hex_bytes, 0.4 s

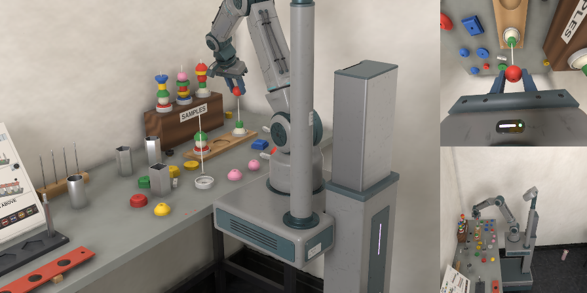R 33 606 1964, 26 90 34, -79 0 61, 35. Base. Camera 789, -2 39 92, 100 5 0

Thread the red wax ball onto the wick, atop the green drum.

8A27FA95B800800800FFF800800800
